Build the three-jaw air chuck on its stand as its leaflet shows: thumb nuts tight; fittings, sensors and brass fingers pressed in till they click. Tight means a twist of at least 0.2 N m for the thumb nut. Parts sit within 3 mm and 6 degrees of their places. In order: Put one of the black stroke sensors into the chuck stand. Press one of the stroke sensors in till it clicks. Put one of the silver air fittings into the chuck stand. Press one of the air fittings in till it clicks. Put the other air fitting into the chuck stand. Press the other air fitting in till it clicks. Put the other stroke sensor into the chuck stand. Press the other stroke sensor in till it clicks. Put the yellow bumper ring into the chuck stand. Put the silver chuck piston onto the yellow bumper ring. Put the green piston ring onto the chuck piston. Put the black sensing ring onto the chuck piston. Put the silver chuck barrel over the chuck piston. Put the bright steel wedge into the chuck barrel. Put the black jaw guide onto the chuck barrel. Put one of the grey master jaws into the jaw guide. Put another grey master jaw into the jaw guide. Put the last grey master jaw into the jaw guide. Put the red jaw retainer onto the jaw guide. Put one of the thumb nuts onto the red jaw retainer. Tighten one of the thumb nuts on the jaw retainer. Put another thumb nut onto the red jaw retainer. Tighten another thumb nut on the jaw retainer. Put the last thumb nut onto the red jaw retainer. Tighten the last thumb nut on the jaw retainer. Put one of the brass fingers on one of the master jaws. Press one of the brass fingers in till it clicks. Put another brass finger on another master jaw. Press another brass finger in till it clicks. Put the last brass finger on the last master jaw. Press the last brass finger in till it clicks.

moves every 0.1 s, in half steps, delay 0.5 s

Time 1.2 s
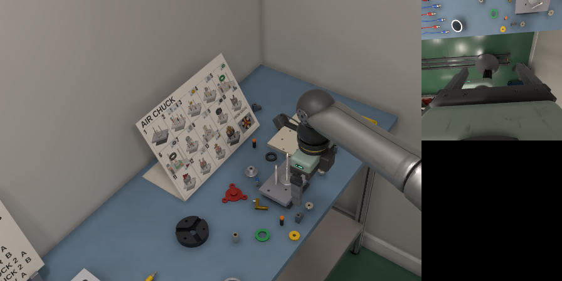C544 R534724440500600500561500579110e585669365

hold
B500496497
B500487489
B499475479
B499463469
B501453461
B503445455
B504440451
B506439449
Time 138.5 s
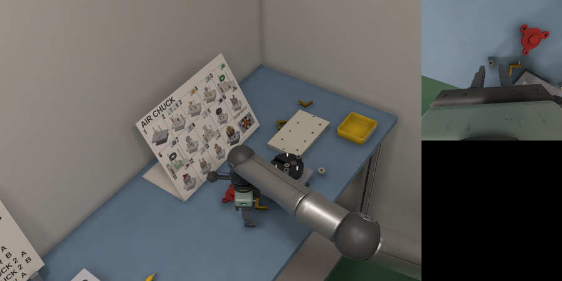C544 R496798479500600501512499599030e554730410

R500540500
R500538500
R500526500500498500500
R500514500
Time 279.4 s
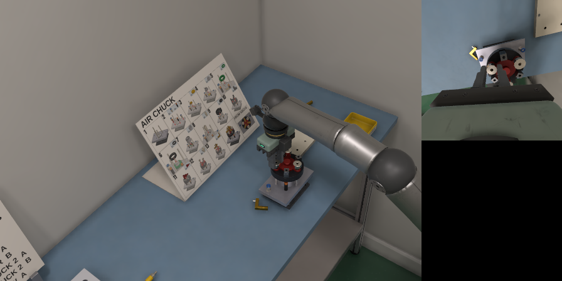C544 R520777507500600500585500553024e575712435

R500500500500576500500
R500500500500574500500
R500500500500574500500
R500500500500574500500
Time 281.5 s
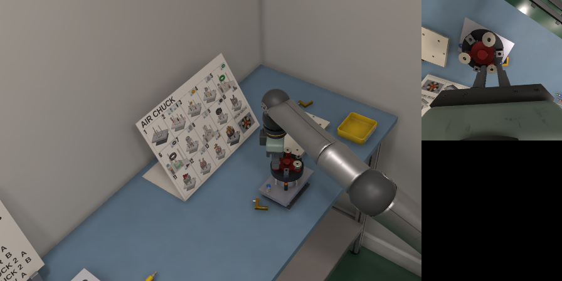C544 R520777507500600500475500403024e565720428

hold
R500502500
hold
hold
R500502500500502500510
R500502500500500500509
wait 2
R500500500500478500500
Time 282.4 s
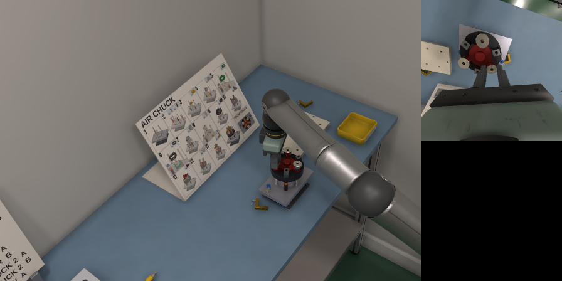C544 R520777507500600500466500406023e565720428

R500500500500436500500e505494503
R500500500500408500500
R500500500500400500500
R502500501500398500500
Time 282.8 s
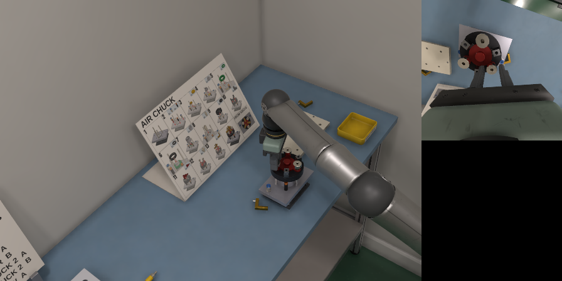C544 R520777507500600500466500406032e565720428

R500500500500398500500
R500498500500398500500
R500500500500398500500e512490507
R500500500500398500500
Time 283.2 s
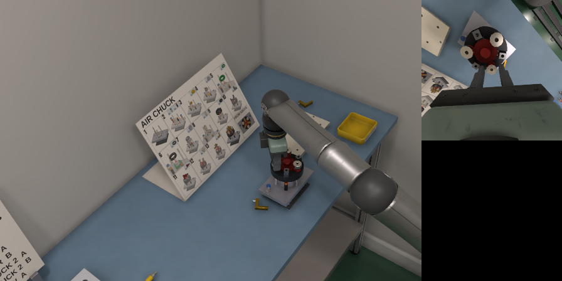C544 R520777507500600500527500404032e567718430

R498500499500400500500
R502500501500400500500
R500500500500398500500
R500500500500398500500
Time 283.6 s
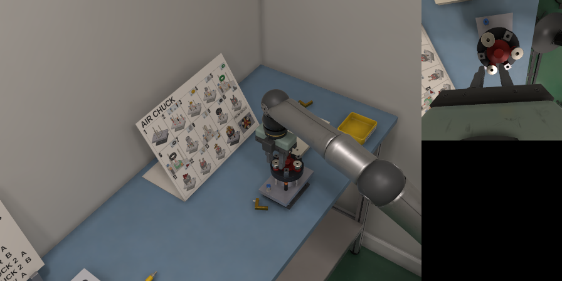C544 R520777507500600500588500452032e571715432

R500498500500400500500e511496509
R500500500500400500500
R500502500500398500500
R502500501500398500500
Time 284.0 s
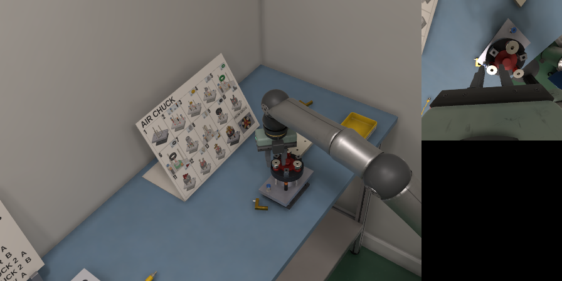C544 R520777507500600500596500528032e575712435

R500498500500398500500
R498498499500400500500
R500500500500400500500
R500502500500398500500
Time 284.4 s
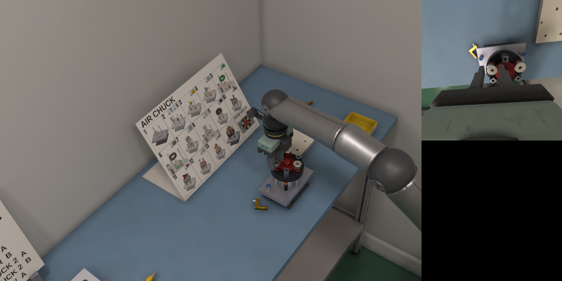C544 R520777507500600500548500588032e578711438

R500500500500398500500e509496508
R500500500500422500500
R500500500500464500500
hold
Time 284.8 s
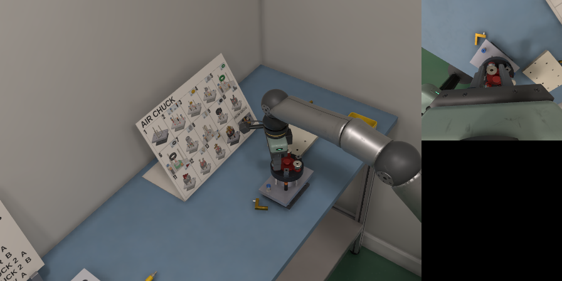C544 R520777507500600500472500596032e581710441

hold
R500500500500500500481
hold
hold
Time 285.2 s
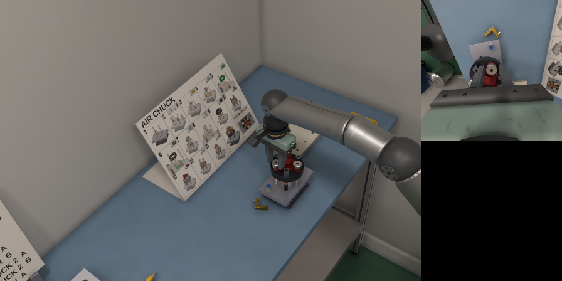C544 R520777507500600500426500567032e583709443

hold
hold
hold
R499500502500520500500
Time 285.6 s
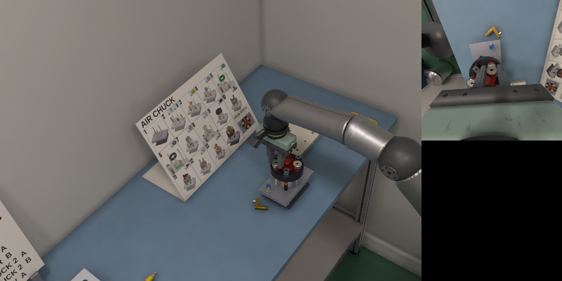C544 R520777507500600500426500567024e583709443

R499500502500538500500
R498500499500544500500
R500500500500496500500
hold
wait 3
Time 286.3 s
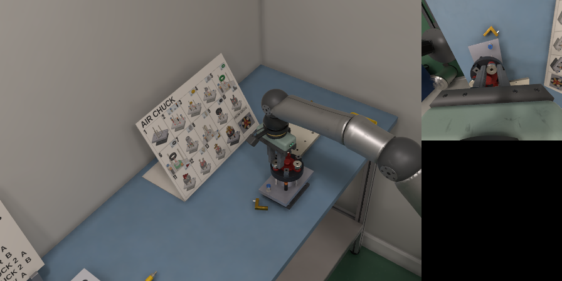C544 R521777507500600500438500579024e582710442

R500500500500530500500
R500500500500560500500
R500500500500570500500
R499500502500572500500
R499500502500572500500
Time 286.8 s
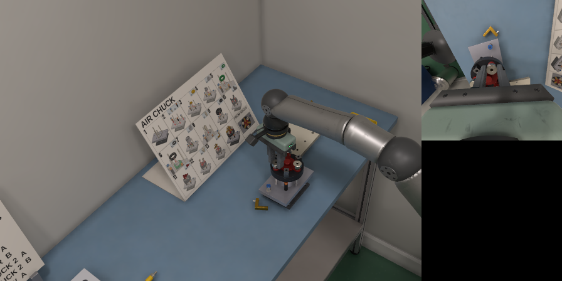C544 R521777507500600500434500575023e583709442

R499500502501570498500
R501500503501572498500e485506486
R499500502500566500500
R499500502502540501500
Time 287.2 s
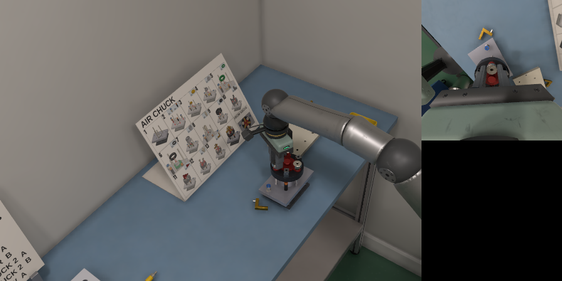C544 R521777507500600500471500596024e581710441

R501500503502514501500
R502500501500504500500
hold
R501500503500502500510
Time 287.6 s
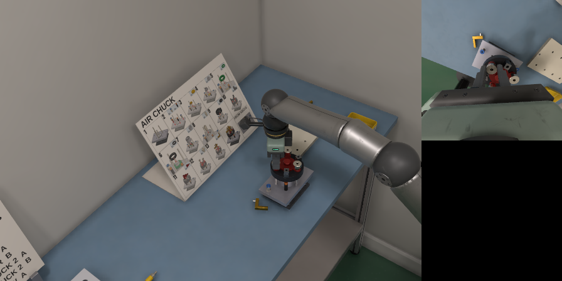C544 R521777507501600499524500597024e578711439

hold
hold
hold
R499498497
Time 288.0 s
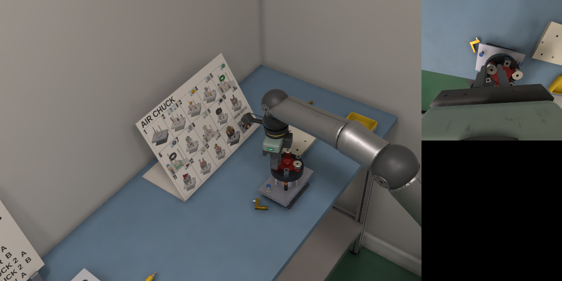C544 R520777507500600500535500594023e578711438

R500480500
R501460506503502499500
R504448524507510500500
R504450543511518502481
R506478570518526504500
